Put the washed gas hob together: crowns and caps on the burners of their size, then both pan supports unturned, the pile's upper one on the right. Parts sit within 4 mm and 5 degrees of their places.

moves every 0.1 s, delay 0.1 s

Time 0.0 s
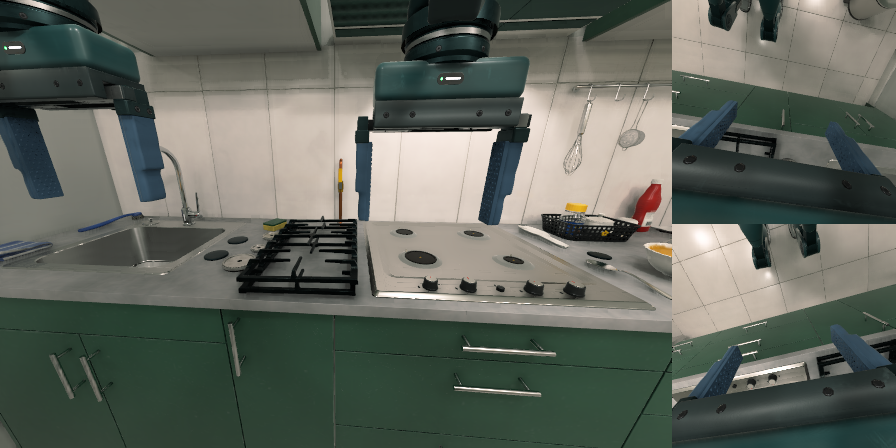C516 R525513307500600501401499512110e579479259 L444509308501600500401501511110e402484253 E507517

hold
R500498500 L500498500
R500494500e500494500 L500494500e500494500
R500487500e500486500 L500487500e500486500
R500481500e500480500 L500481500e499480500
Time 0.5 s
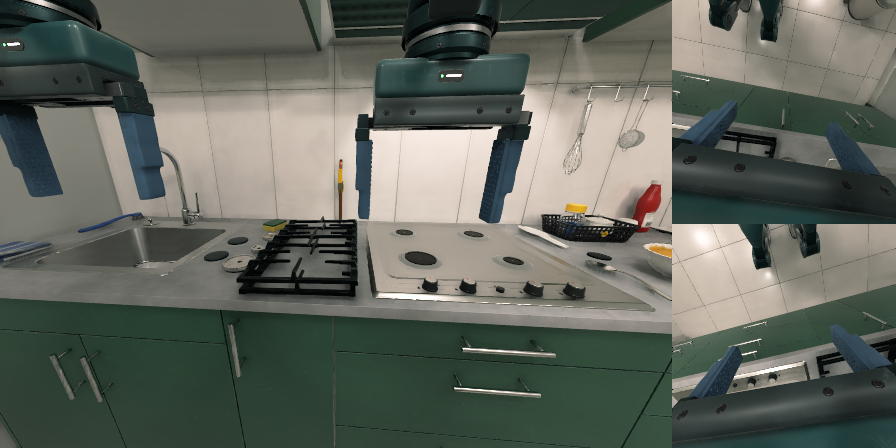C516 R525512307500600500401500512110e579480259 L444508308501600500401501511110e403485253 E507517

R500476500e499478500 L500476500e501478500
R500473500e498478500 L500473500e502477501
R500475500e499478500 L500475500e501477500
R500477500e500478500 L500477500e501478500
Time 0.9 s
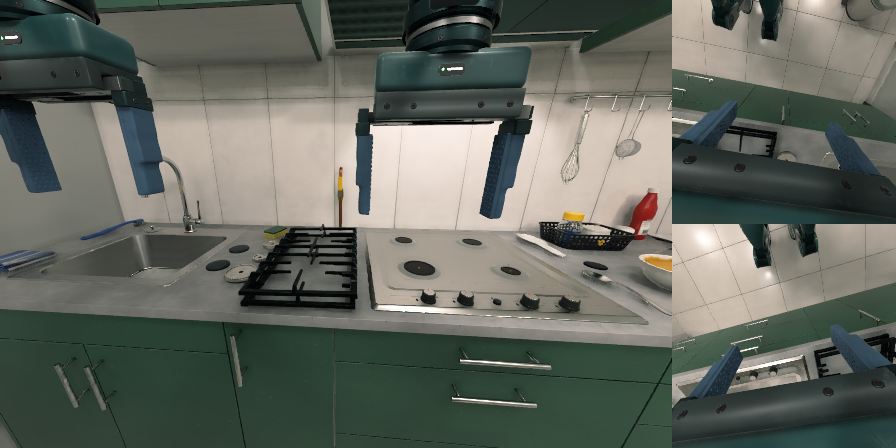C516 R525511307499600501401499512110e579480259 L444507308501600500401501511110e403485253 E507517

R500479500e500479500 L500480500e500479500
R500479500e500479500 L500479500e500479500
R500480500e500479500 L500479500e500479500
R500479500e500479500 L500479500e500479500
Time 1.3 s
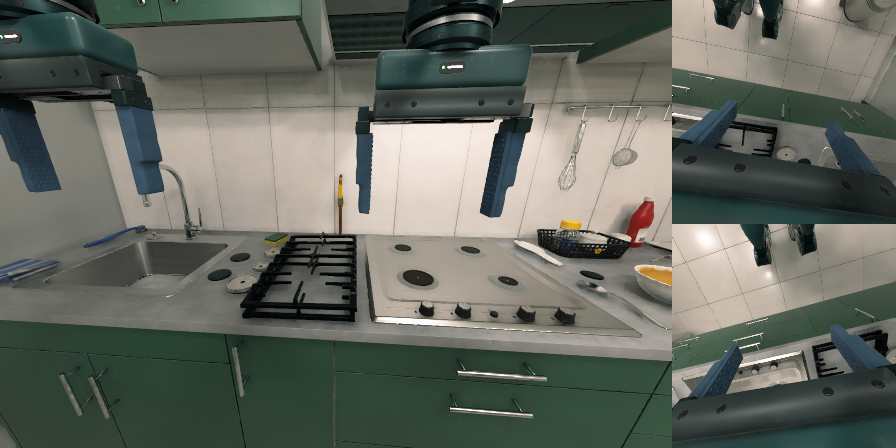C516 R525511307500600501401499512110e578480259 L444507308501600500401501511110e403485253 E507517

R500479500e500479500 L500479500e500479500
R500480500e500479500 L500480500e500479500
R500480500e500479500 L500480500e500479500
R500479500e500479500 L500479500e500479500
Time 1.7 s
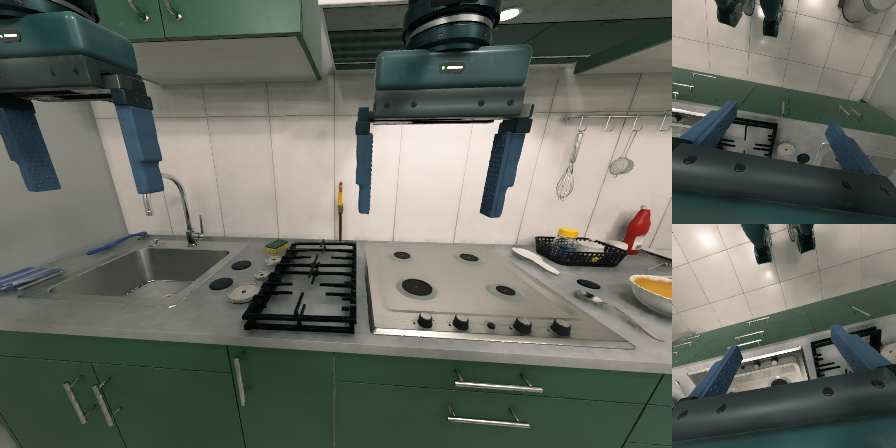C516 R525511307500600501401500512110e578480259 L444507308501600499401501511110e403484253 E507517

R500479500e500479500 L500479500e500479500
R500481500e501480500 L500481500e499480500
R500485500e502480500 L500485500e497481500
R500491500e502485500 L500491500e497486500
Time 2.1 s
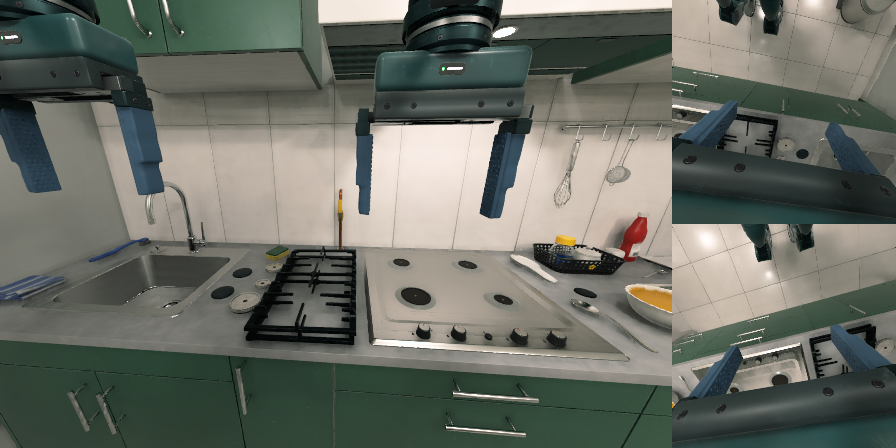C516 R525511307500600501401499512110e579480259 L444507308501600500401501511110e403485253 E507517

L500497500
hold
hold
hold
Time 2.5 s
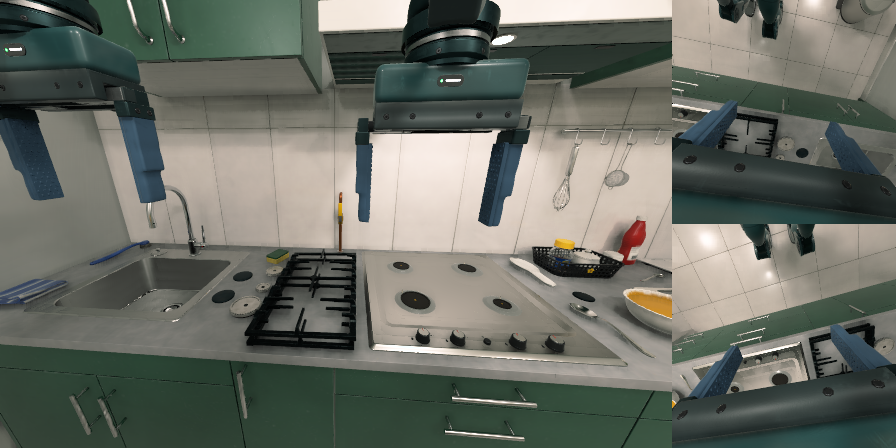C516 R525513307500600501401499512110e579479259 L444509308501600500401501511110e402484253 E507517

hold
E494502
E472507
E440514
E406522
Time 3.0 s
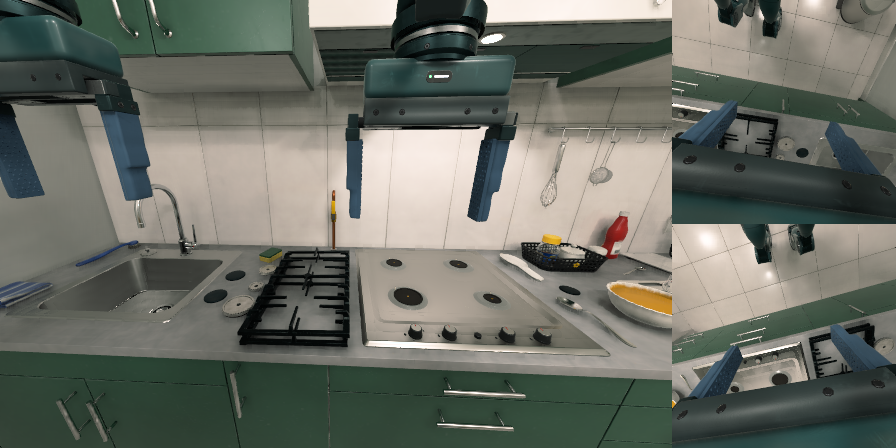C518 R518512309500600501400499503110e576478266 L437508302501600500400501502110e401483243 E501518

E381529
E370532
E375531
E395525
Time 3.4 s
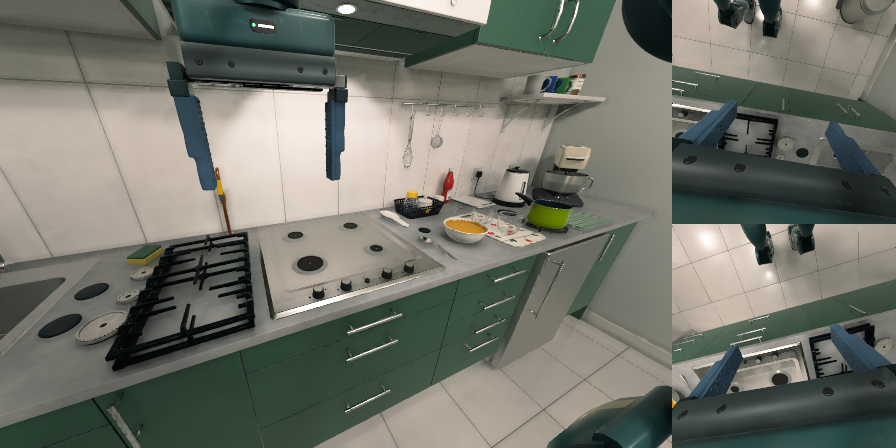C525 R477510307499600500411499454110e548476298 L409506261501600500412501453110e407481192 E472526

E430517
hold
hold
hold
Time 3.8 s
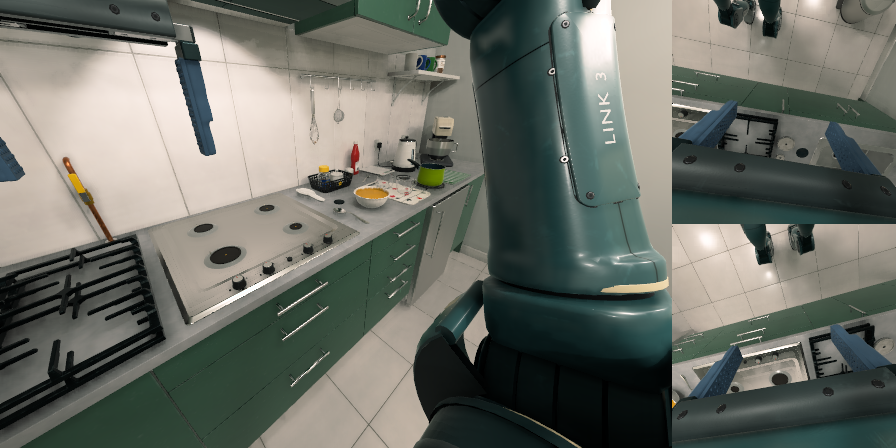C528 R459509299499600500425500434110e531475308 L405505239501600500426501433110e418480171 E458529

hold
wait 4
L498500498500497500500
L496501495500494501500
L493502491501490501500
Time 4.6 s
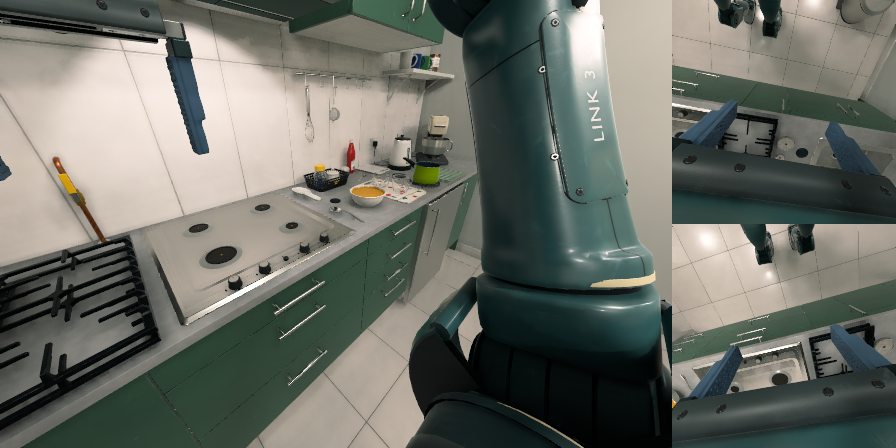C528 R459509299499600500425499434110e530474308 L404505238501600500428501431110e419480170 E458529

L491503488501487501500
L488504485501483501500
L486505482502480501500
L484507479502476501500
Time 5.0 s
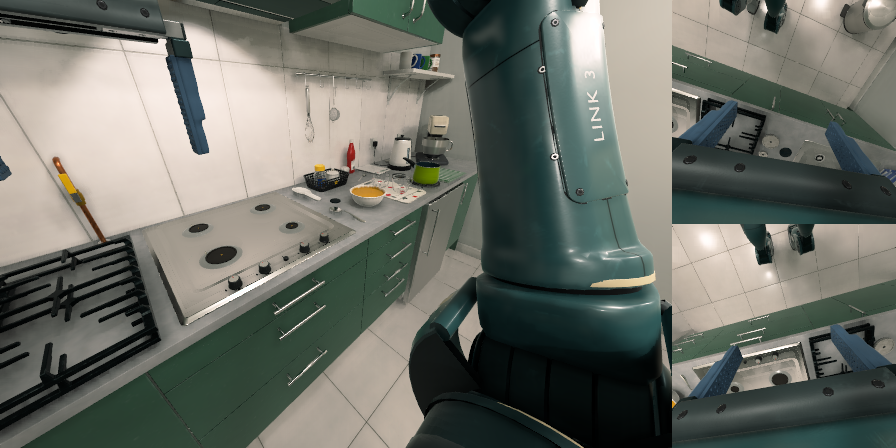C528 R459509299499600500425499434110e530474308 L401506233499600501441501419110e419481166 E458529

L483509477502473501500
L483511475502471501500e500514478
L482513473503469501500e498517476
L482517472503467500500e499519476
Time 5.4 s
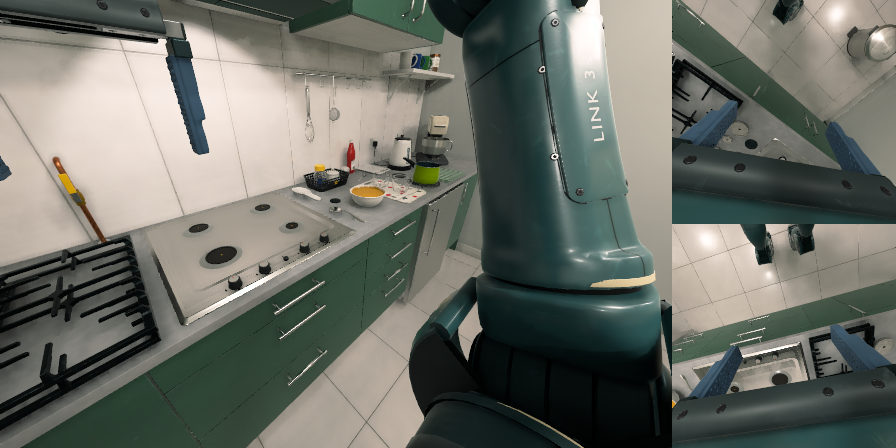C528 R459509299499600500425499434110e530474308 L394509224497600504475503403110e419486158 E458529

L482520472503465499500e500520476
L483523473503464498500e499522477
L484526474503463497500e497525477
L485530476503462497500e496528479
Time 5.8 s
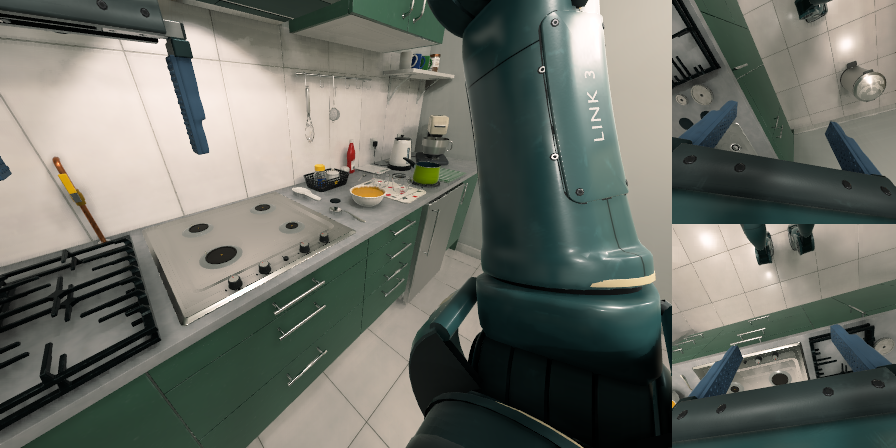C528 R459509299499600500425499434110e530475308 L386518212496600507525508403110e419495148 E458529

L487532480503463496500e495529481
L489534485503463496500e494530483
L491535489502464495500e492530486
L493537494502464495500e490531490
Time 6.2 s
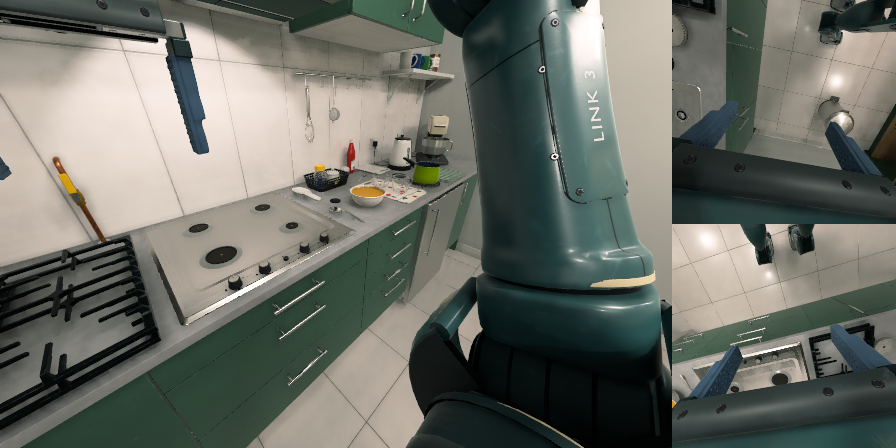C528 R459509299499600500425499434110e530475308 L380531204497600510572509431110e417507139 E458529

L494538499501465495500e489532492
L496537504501467496500e488531496
L498534508501469496500e487530499
L501532512501471496500e486528502
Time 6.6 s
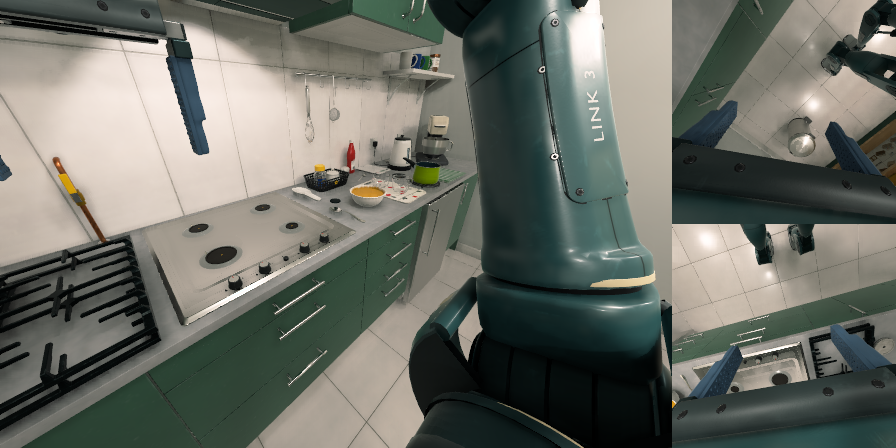C528 R459509299499600500425499434110e531475308 L378547203499599511597504475110e412520136 E458529

L502531516500472497500e484527505
L504528520500473498500e483525508
R500500500 L505525522500475499500e483523510
L506522523501477500500e484519512
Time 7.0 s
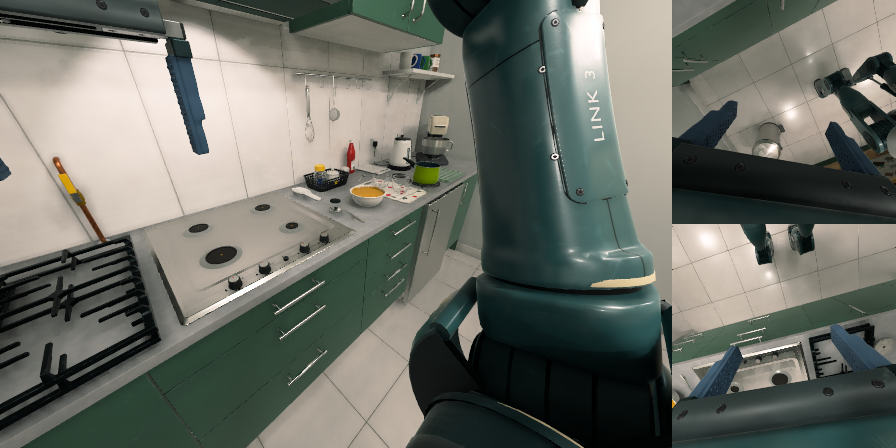C528 R459509299499600500425500434110e530475308 L379560209499599511599499516110e406532138 E458529

L507519523501479500500e484516513
L507515523501480501500e486512513
L508513523501482501500e486510514
L508512521502483502500
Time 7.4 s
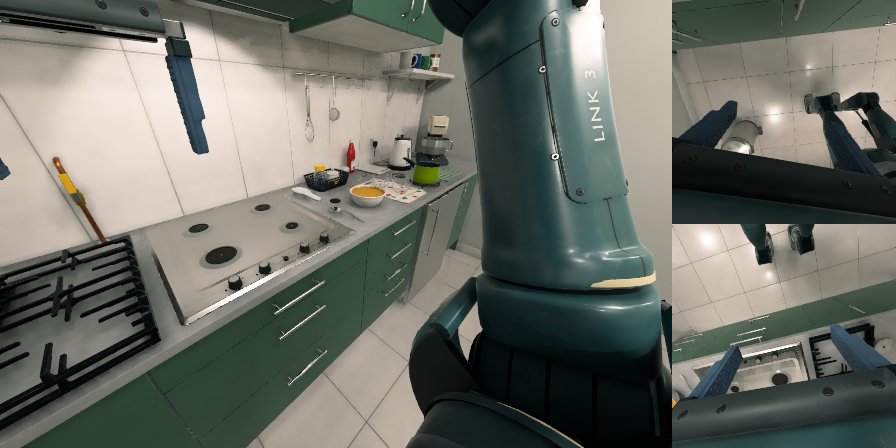C528 R459509299499600500425500434110e530475308 L382568220495599512587499548110e398540145 E458529

L508509520502485502500
L508507518502486502500e489506514
Re500499501 L508506516502488502500e491502513
L507505515502490502500e492500511
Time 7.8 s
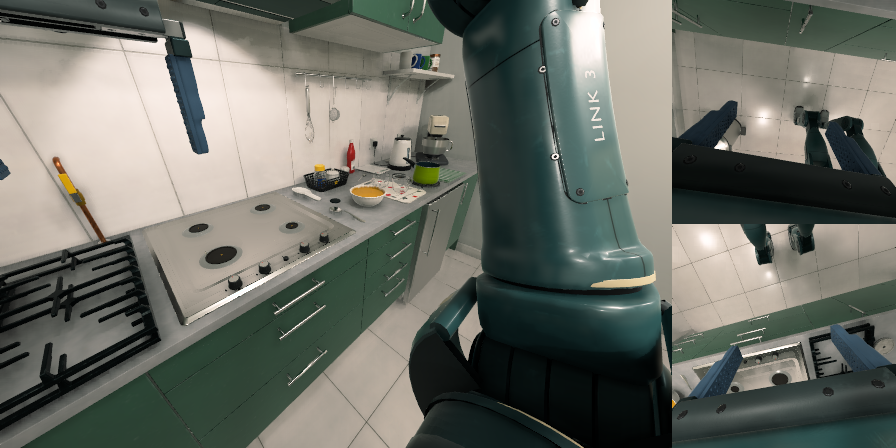C528 R459509299499600500425500434110e530474308 L385572227490599512577499564110e394542150 E458529

L505503512502492502500e493500510
Re500499501 L505503509501493502500e495499508
L504502507501494502500
L503501506501496501500
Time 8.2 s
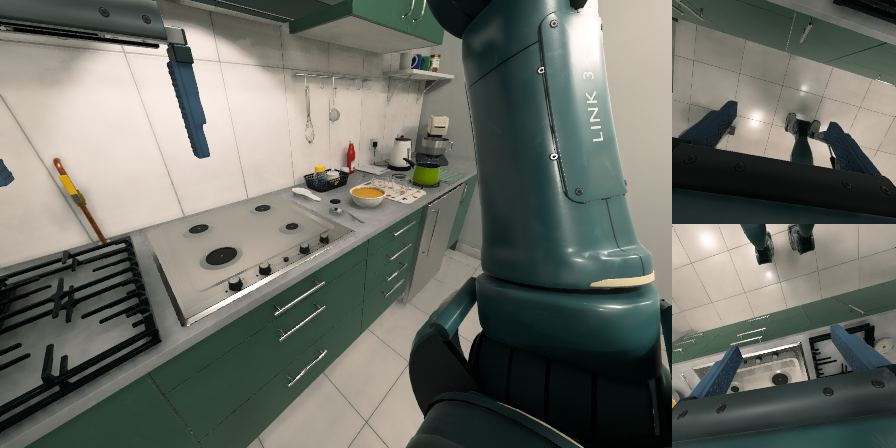C528 R459510299499600500425500434110e531475308 L388575233486598513568500574110e391543154 E458529

L502501504501498501500
hold
hold
hold
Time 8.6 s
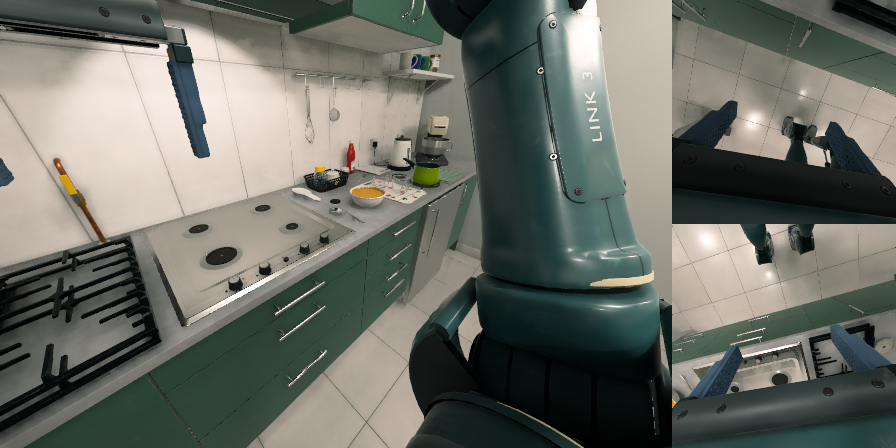C528 R459509299499600500425499434110e531475308 L389575234484598514565500576110e390543155 E458529

hold
R500501502500502500500
R500503504500504500500e500505503
R500506507500506500500e499508508 Le500499500
R500508510500509500500e500509512
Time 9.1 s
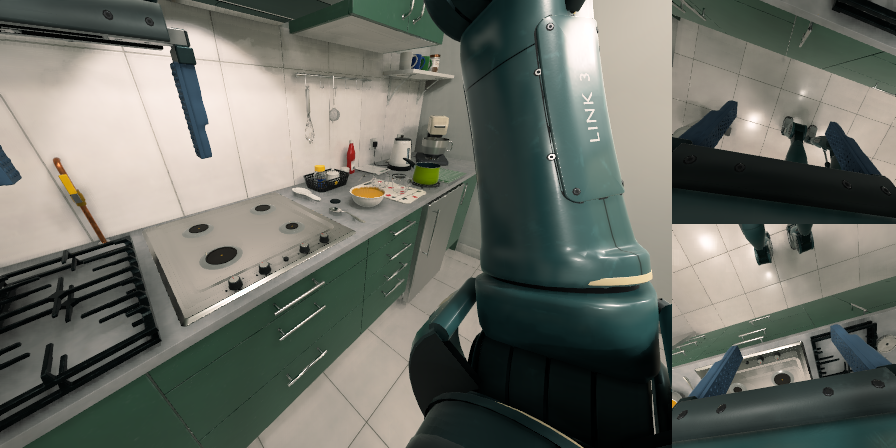C528 R459510300499600500423499436110e531475309 L389574234484598513565500576110e390543155 E458529

R500510513500512500500e501508514 L500499500500499500500
R500513515500514501500e501510517
R500514517500516501500e502513520
R500517519500519501500e502516522
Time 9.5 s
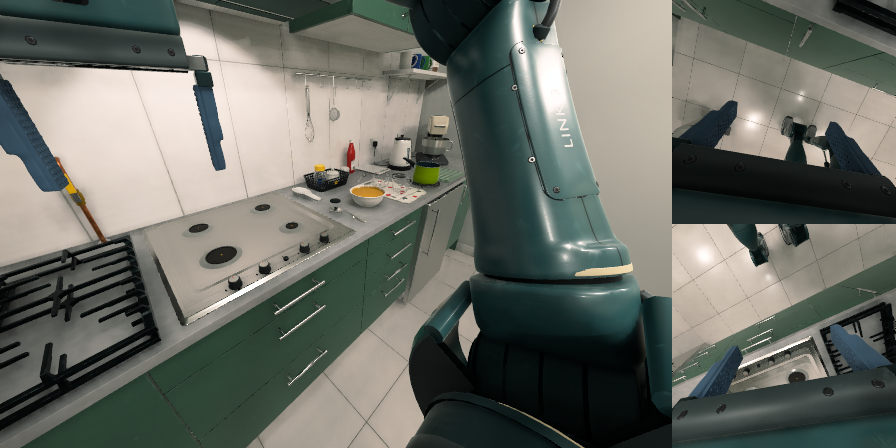C528 R459515307499600500411499454110e531480317 L389574234484598513564500577110e390542155 E458529

R500519522500522501500e503518524
R501521524500524502500e504521526
R501522525500526503500e506523526
R502525527500529503500e507526526
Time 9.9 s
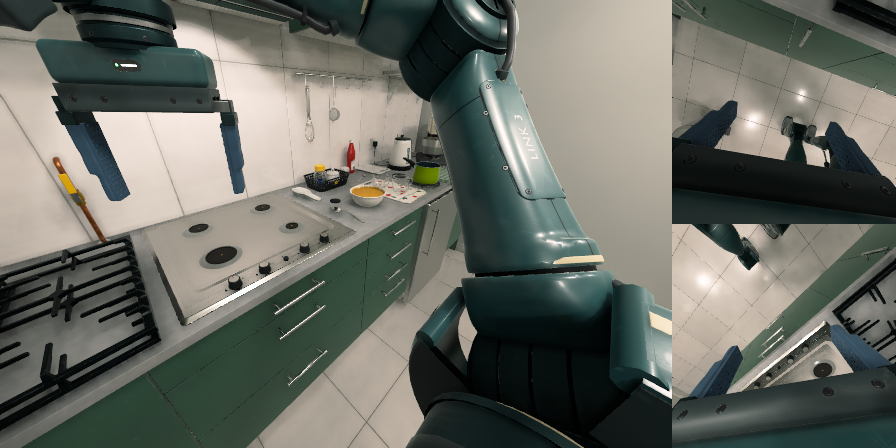C528 R459524317496600501401496487110e533488327 L389574234484598513564500577110e390542155 E458529

R502526528500531504500e508528526
R503527528499533505500e510531525
R504528529499534505500e512533524
R506529531499536506500e514534522
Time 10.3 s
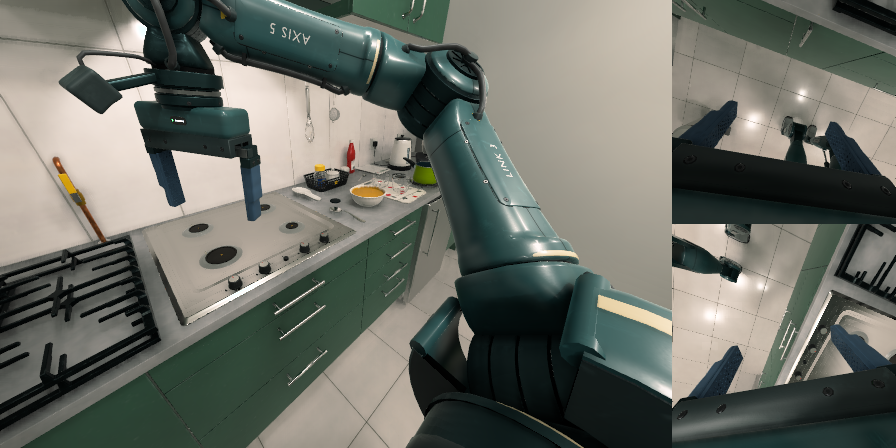C528 R460534327491600502404491528110e535497335 L389574234484598513564500577110e390542155 E458529

R507529531499538507500e516534520
R509530531499540507500e518535517
R510530531499540508500e518535514
R512529531499540508500e520536512
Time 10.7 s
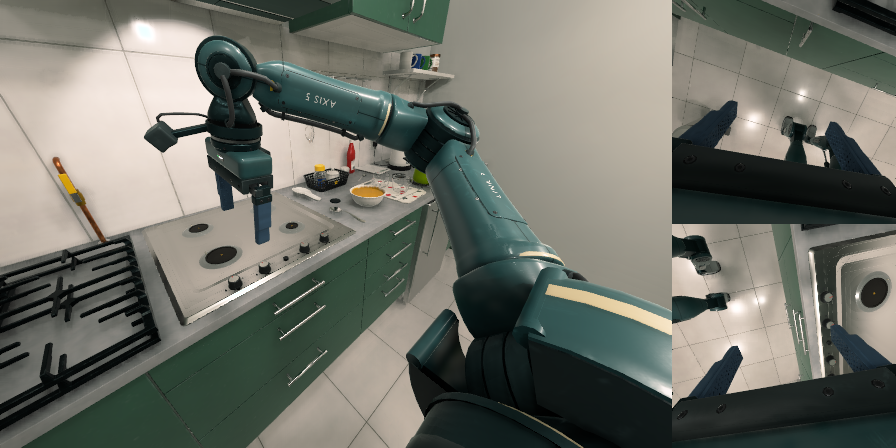C528 R463546340484598508435484574110e542512344 L389574234484598513564500577110e390542155 E458529

R514527531499541509500e522534509
R516526530500541510500e523532506
R519525530500542510500e525530503
R521523529500541511500e525526500
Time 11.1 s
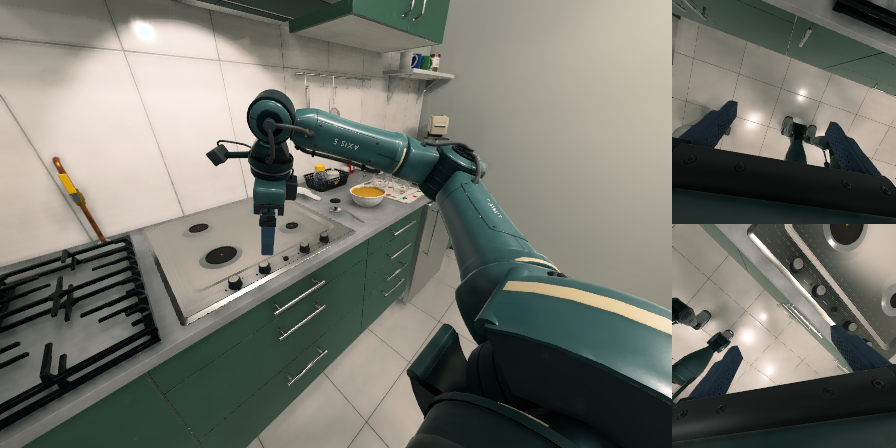C528 R470558353479596518491479597110e551527348 L389574234484598513564500577110e390542155 E458529

R522521527500539511500e525524498
R523519525501537511500e524521496
R524516523502535511500e523519495
R524513522502533511500e523517494
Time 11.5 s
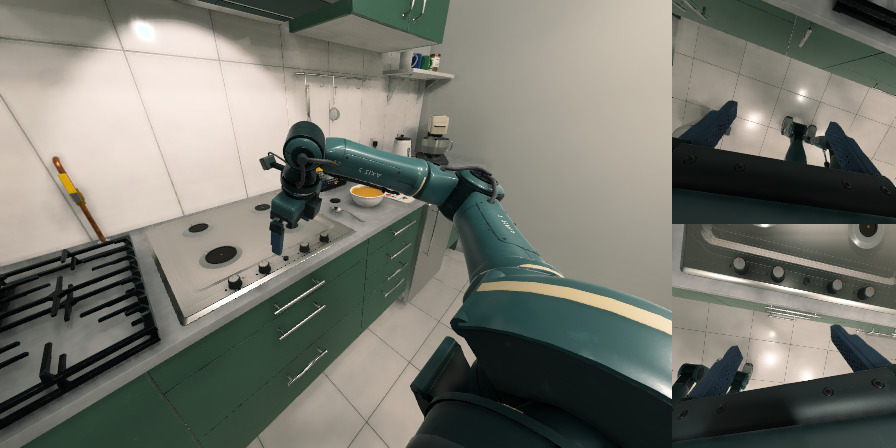C528 R479566364478592532547482586110e562536347 L389573234484598513564500577110e390541155 E458529

R524511520502531511500e521514494
R523510518503529510500e520511494
R521507515503525509500e518508493 Le500500501
R520506514504523509500e517507492
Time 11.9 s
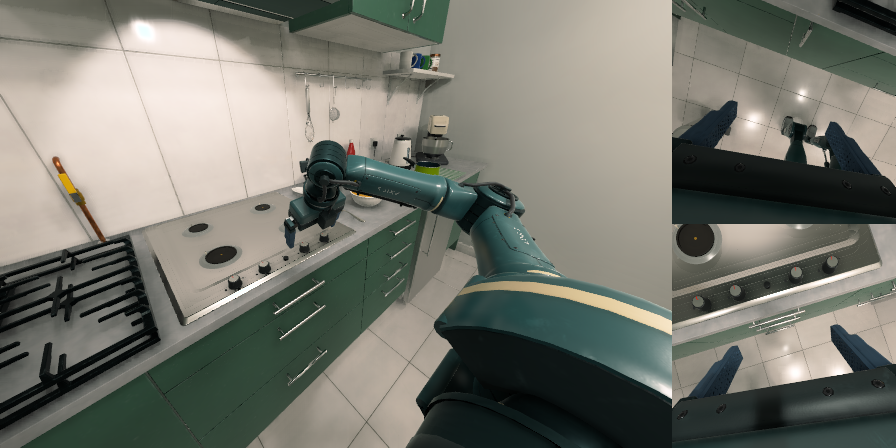C528 R489571372481587545581489557110e571543344 L389574234484598513564500577110e390542155 E458529

R519504512504520508500e514505493
R516503509503516507500e511503494
R513501507502513506500e511503494
R510501505502510504500e508503496
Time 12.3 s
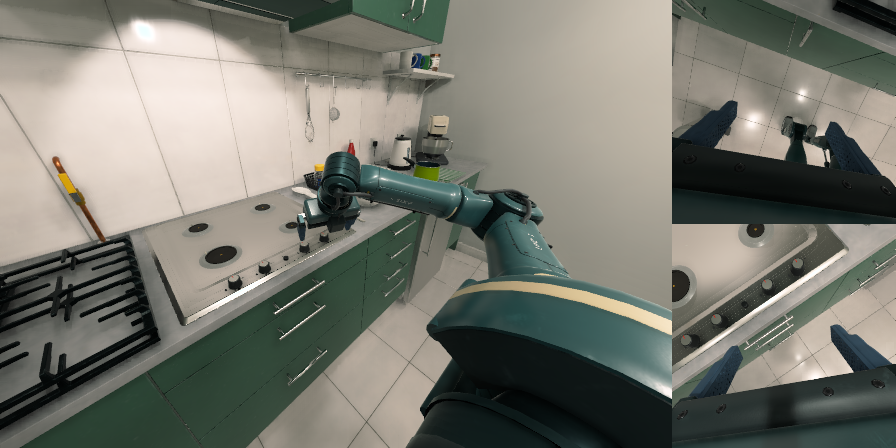C528 R497572377484582554595498531110e578545341 L389574234484598513564500577110e390542155 E458529

R507501504502507503500
R504501502
hold
R500500500500500500500
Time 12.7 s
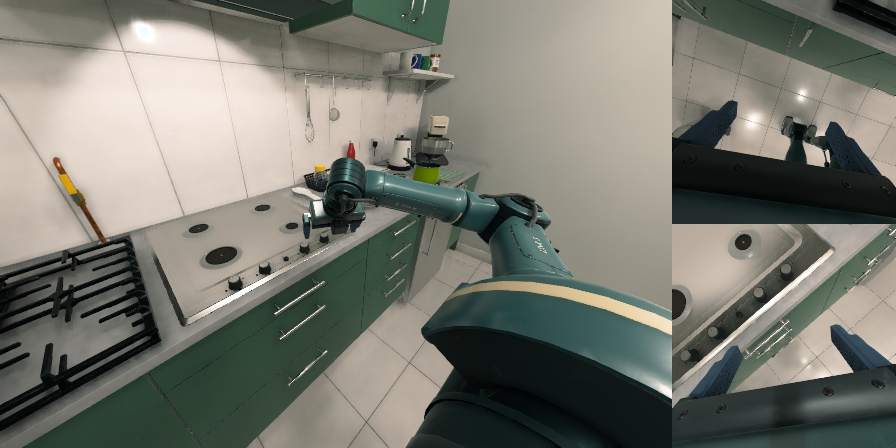C528 R499573378486581557597500525110e580546340 L389574234484598513564500577110e390542155 E458529

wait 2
B501501501
B504504506
B510508513
B516513521
B521519528
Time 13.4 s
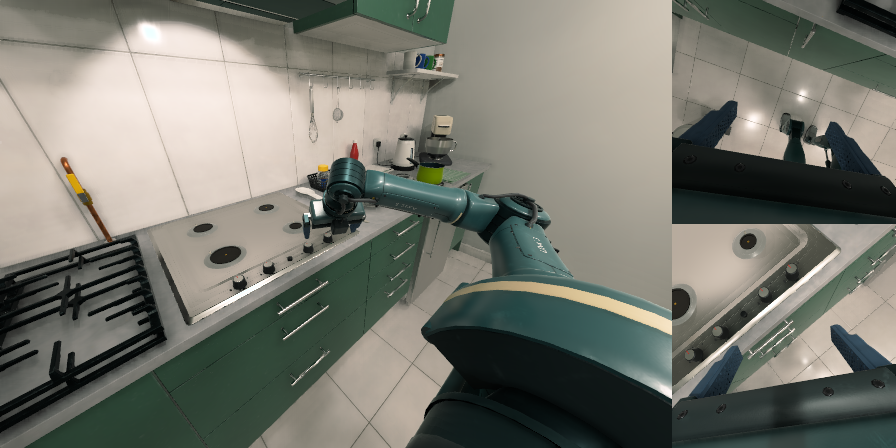C528 R499573378485581557597500525110e579546340 L389574234484598513564500577110e390542155 E458529

B526524535
B531527541
B534530546
R500500501 B537534550
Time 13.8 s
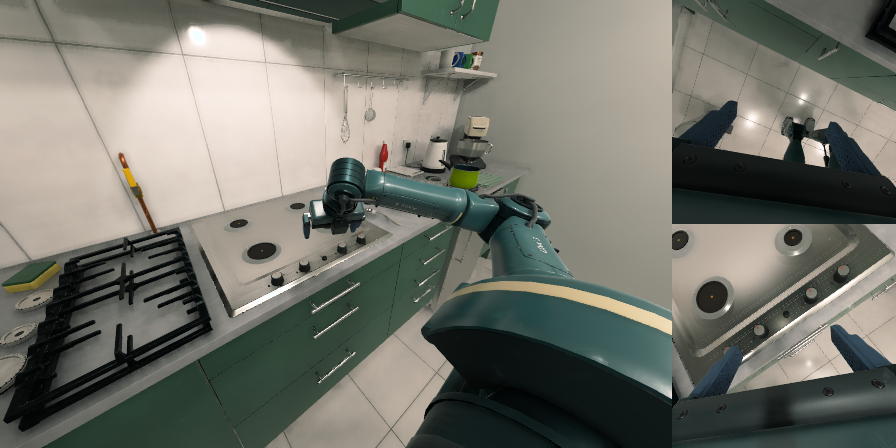C528 R499573378486581557597500525110e575546342 L389574234484598513564500577110e389542153 E458529

B540537555
B542539558
B543540559
B543541560
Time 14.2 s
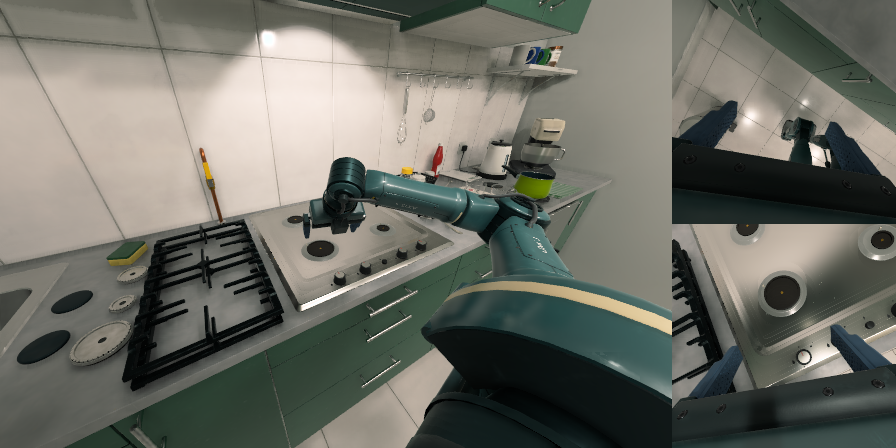C528 R499573378486581557597500525110e580546340 L389574234484598513564500577110e390542155 E458529

B544541561
B543541560
B542539558
B541538556
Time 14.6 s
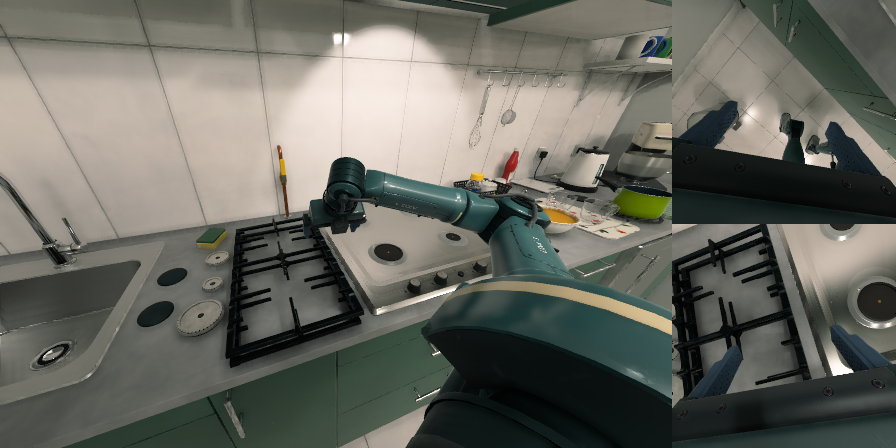C528 R499573378486581557597500525110e580546340 L389574234484598513564500577110e390542155 E458529

B538534552
B535532548
B531528543
B527524536
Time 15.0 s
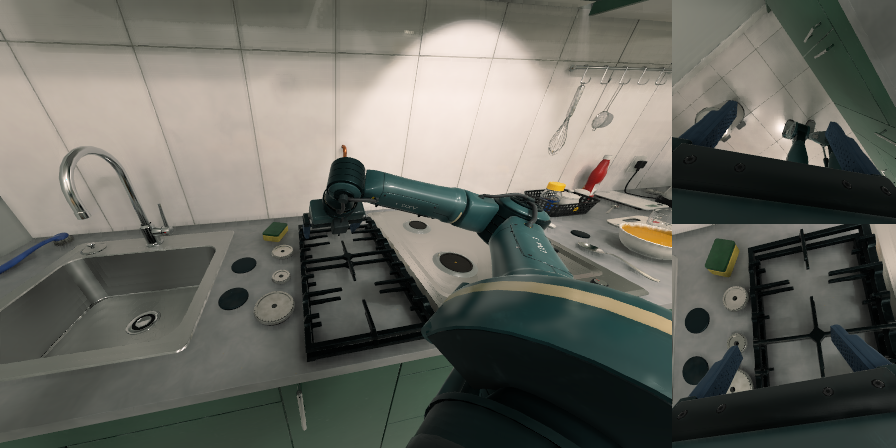C528 R499573378486581557597500525110e580546340 L389574234484598513564500577110e390542155 E458529

B522519529
B517515523
B511510516
B506505508
